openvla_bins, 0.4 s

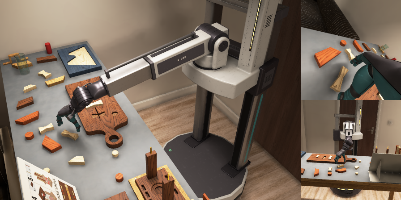R -386 125 1410, 3 79 62, -90 -25 36, 90, tips 15 -5 122, 24 99 120, 6 101 123, -9 32 78, -18 32 70. Base. Camera 1018, -2 -79 -61

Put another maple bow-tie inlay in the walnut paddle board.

127 152 141 128 128 128 208 128 134 128 128 118 130 128 123 128 128 128 128 128 128 128 128 128 128
